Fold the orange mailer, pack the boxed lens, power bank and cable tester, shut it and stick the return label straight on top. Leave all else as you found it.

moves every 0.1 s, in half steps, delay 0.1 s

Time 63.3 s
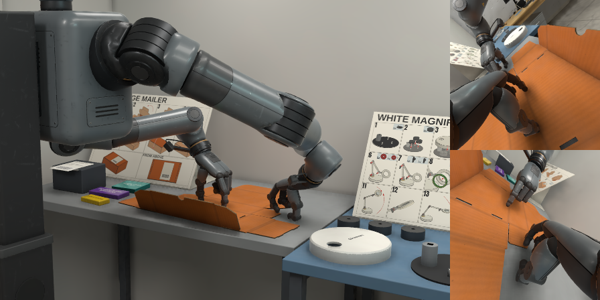C511 R538624661491598515446483583017t517523608i526570609m506544575r487540567e531545559 L494619682502600500420501561048t517497624i528410625m506456575r487460567e399569656

R482502513t501500500
R482502513
R485502511
R490502507
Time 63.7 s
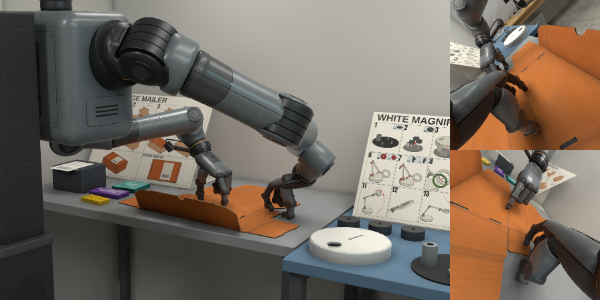C511 R534624664491598515446483583017t517523607i526570609m506544575r487540567e530545561 L494619682502600500420501561048t517497624i528410625m506456575r487460567e399569656

hold
hold
hold
R497502503t500499501
R494502505
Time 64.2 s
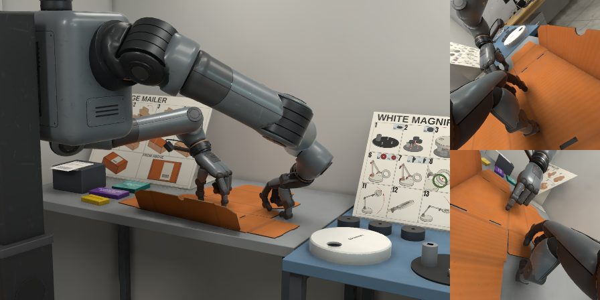C511 R533624665491598515446483583017t517523607i526570609m506544575r487540567e530545561 L494619682502600500420501561048t517497624i528410625m506456575r487460567e399569656

R493502504
hold
hold
hold
R497504503
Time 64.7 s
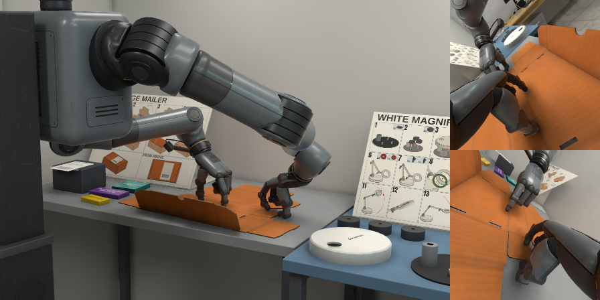C511 R532624665491598515446483583018t517523608i526570609m506544575r487540567e530545561 L494619682502600500420501561048t517497624i528410625m506456575r487460567e399569656

R494504505
hold
R497504503
hold
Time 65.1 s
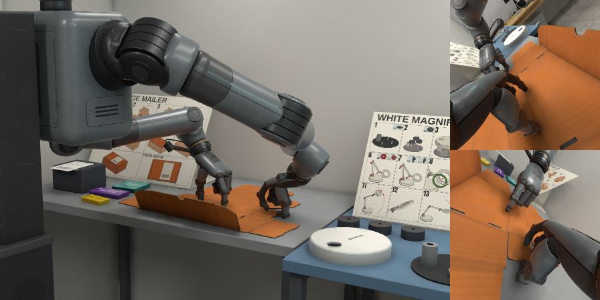C511 R531624666491599515446483583018t517523608i526570609m506544575r487540567e530545562 L494619682502600500420501561048t517497624i528410625m506456575r487460567e399569656

hold
Rt501500500 L493490498
L483482493500498500500
L471488489500496503500
L461498484
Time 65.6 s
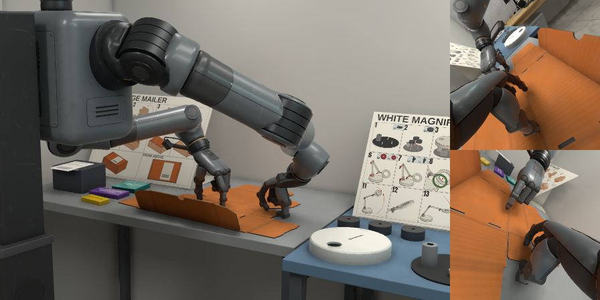C511 R531624666491599515446483583018t518523607i526570609m506544575r487540567e530545562 L493617681502600500420501560048t517497624i528410625m506456575r487460567e397570655

Rt500500501 L468506488499498501500
R500502500 L482514495499498501500
L493512498
hold
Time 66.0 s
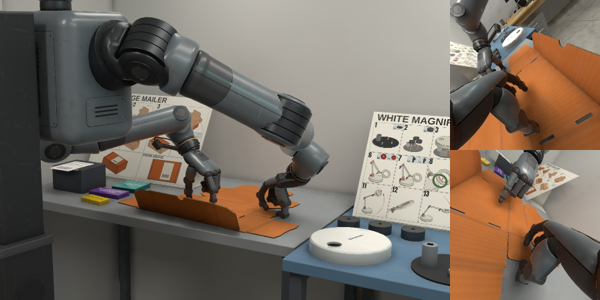C511 R531624666491599515446483583018t517523608i526570609m506544575r487540567e530545562 L486618679500600500419500558048t517497624i528410625m506456575r487460567e391573653

hold
hold
L500504500
L501508501
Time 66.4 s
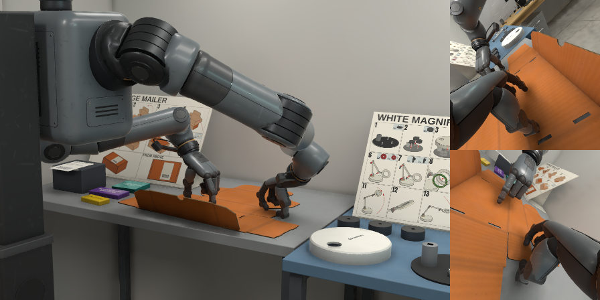C511 R531624666491599515446483583017t518523608i526570609m506544575r487540567e530545562 L486619679500600500419500558048t517497624i528410625m506456575r487460567e390573653

L501512501
L500516500
L500518500
hold
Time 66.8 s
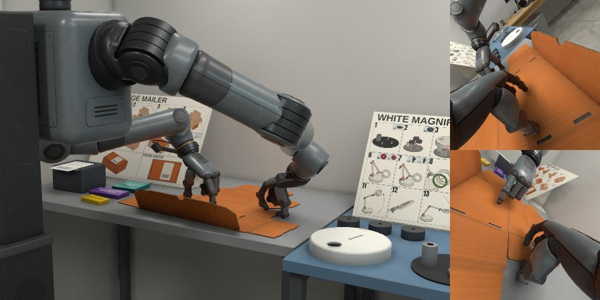C511 R531623666491598515446483583017t517523608i526570609m506544575r487540567e530545562 L486619678501600499419501558048t517498624i527410625m506456575r487460567e391573653

Li500499501
L499518501
hold
R498504504499498501500 L499522501
R491506508499496501500 L499524501i500498500
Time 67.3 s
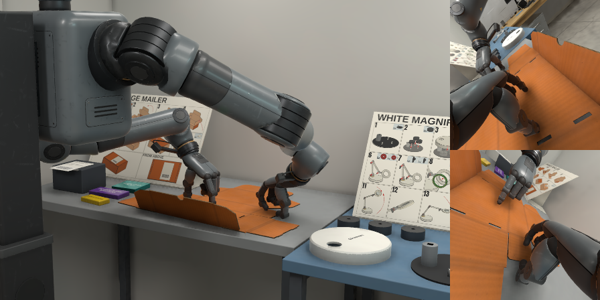C511 R531624666491598515446483582017t517523608i526570609m506544575r487540567e530545562 L486619678502600499419502558048t517498624i527411625m506456575r487460567e391573653

R488506508500496503500 L499528501
R490506507t501501500 L499532501
Rt502502499 L500536503t499499500i500497500
R494508508500498500500t503502499 L499538501i500496500
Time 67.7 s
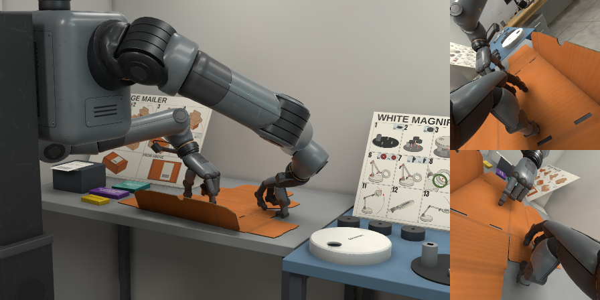C511 R530623666490598514445483581019t515521608i526570609m506544575r487540567e529546563 L486619678502600499419502559049t517499623i527412625m506456575r487460567e391573653

hold
Rt504503499 L497540503i500494500
Rt505503499 Lt499497501
R492506510
R491506511t505504499 Li501493499
Lt499496500i501492499
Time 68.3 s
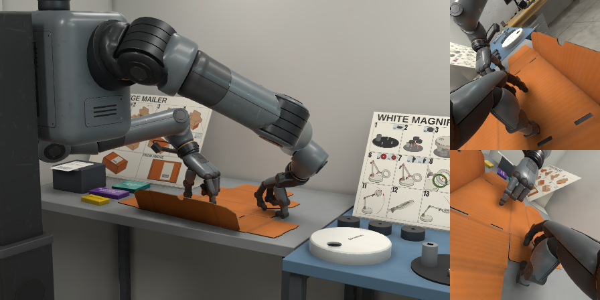C511 R530623666491599514444483581019t516521608i526570609m506544575r487540567e529546563 L486619678502600499419502559049t517499624i527412625m506456575r487460567e391573653

Rt505505498
hold
Rt505506498 Lt499496500i501492499
R491504511t505506498 Li501491499
R490500509 Lt499495501i501491500
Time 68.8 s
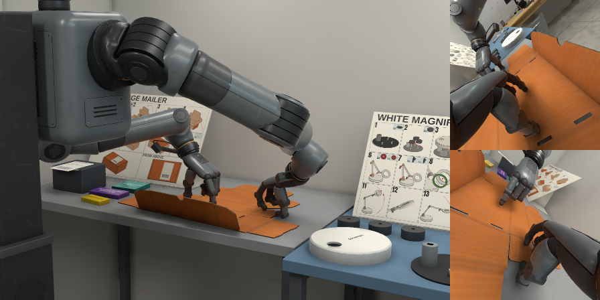C511 R530623666491599514444483581020t516521608i526570609m506544575r487540567e529546563 L486620678501600499419502559049t517499623i527411624m506456575r487460567e391573653

R488494508t505507498
R488490511 Lt498495501
R488488514t505508497 Li501491499
R485486516 Lt498496500
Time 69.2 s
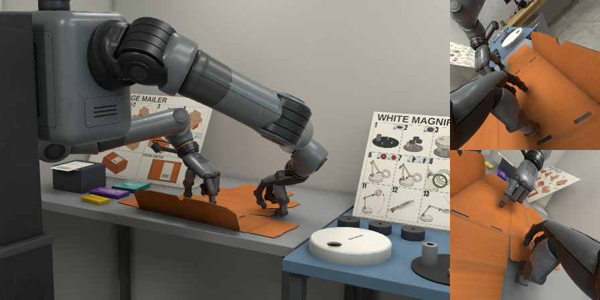C511 R530622665491599514444483581020t517521608i526570609m506544575r487540567e530545562 L486619678502600499419502559048t517498624i527411625m506456575r487460567e391573653

R484484518t504509497 Li501490499
R482484519
R479484522e506488503
R479484522e506488503
